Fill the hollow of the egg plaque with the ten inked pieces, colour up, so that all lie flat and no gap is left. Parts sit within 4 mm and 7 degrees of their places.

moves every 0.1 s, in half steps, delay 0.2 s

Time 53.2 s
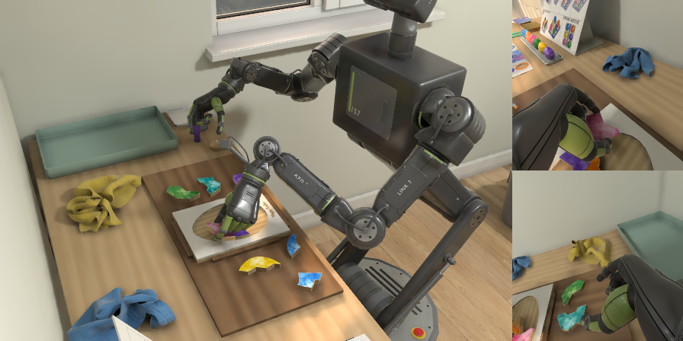C535 R461700587499561421400500501041t515509624i515585625m507544574r490540566l479539560e537708669 L473719503445584499499501600029t515483624i515424625m507455563r490458556l478458551e560710494

hold
hold
hold
L501500498501502498500
L501504498e495492492
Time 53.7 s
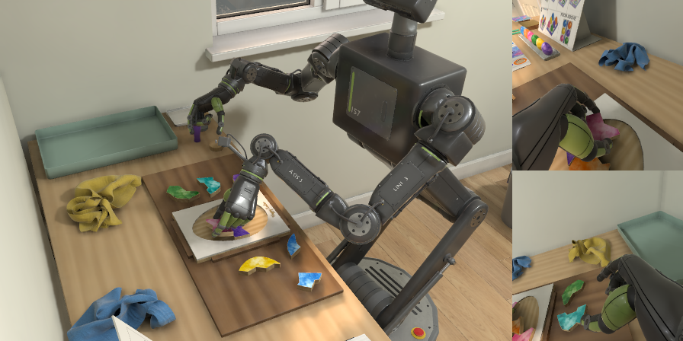C535 R461700587499561421400500501041t515509624i515585625m507544574r490540566l479539560e537708669 L472721508445584499499501600029t515483624i515424625m507455563r490458556l478458551e558708494

L503506499e496490488
L503506499e496492491
L502508501e499498497
L504508500e502502501
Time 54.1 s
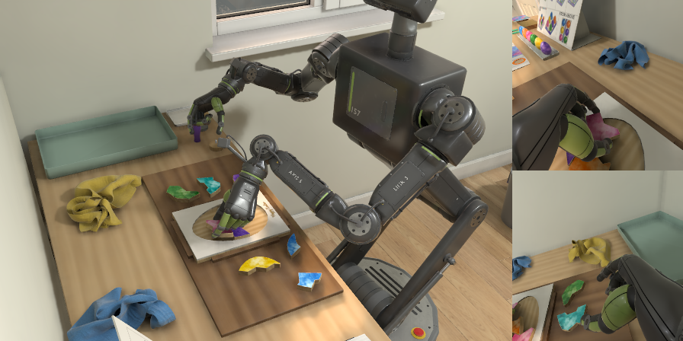C535 R461700587499561421400500501041t515509624i515585625m507544574r490540566l479539560e537708669 L472722508446584499500501600029t515483624i515424625m507455563r490458556l478458551e558707493

L504508500e502504501
L503508499
L502506497500498500500
hold
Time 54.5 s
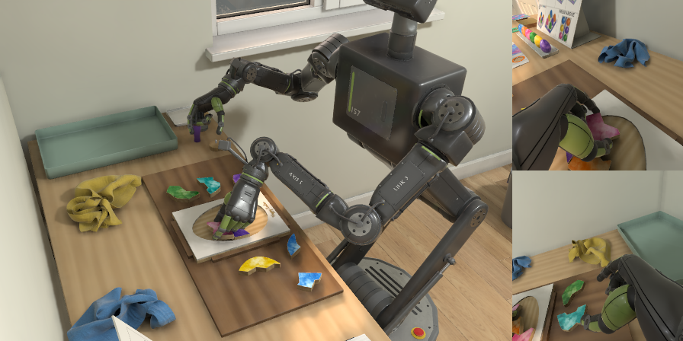C535 R461700587499561421400500501041t515509624i515585625m507544574r490540566l479539560e537708669 L472724509446584500500500600029t515483624i515424625m507455563r490458556l478458551e558707492

hold
Lt501491499i501509499
Lt500497500i500503500
Lt500501500i500499500
Lt500503500i500497500
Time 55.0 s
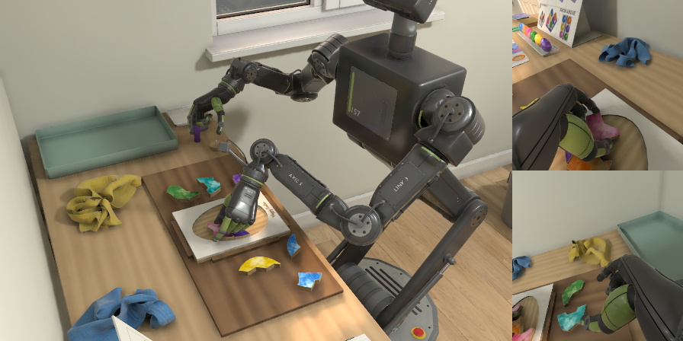C535 R461700587499561421400499501041t515509624i515585625m507544574r490540566l479539560e537708669 L473725508446584499499501600029t515483624i515424625m507455563r490458556l478458551e558707492

Lt500505500i500495500
Lt500505500i500495500m500501505r500500503l500501501
Lt500503500m500502507r500501503l501502505
Lm500502507r500502507l500501504
